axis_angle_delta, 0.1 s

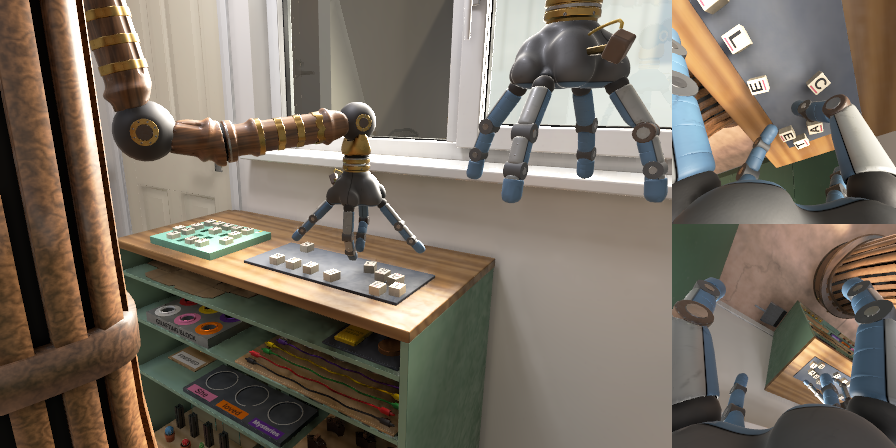R 416 -417 319, 0 0 -100, 0 100 0, 195, tips 0 -110 179, 109 0 179, 0 109 179, -109 0 179. L 534 45 87, 0 1 -100, 88 48 1, 37, tips 0 28 179, 146 0 158, 0 -28 179, -144 0 160. Base. Camera -180 -648 419, 66 70 -26, 73 -69 -1

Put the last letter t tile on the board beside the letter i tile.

right position: 0.0 0.0 0.0
left position: 0.5 -6.0 -0.6; rotation: -0.05 0.00 -1.00 8.2; gripper: 3.6; thumb: 0.0 0.0 0.0; index: 0.0 0.0 0.0; middle: 0.0 0.0 0.0; ring: -0.3 0.0 -0.3
base: 0.0 0.0 0.0
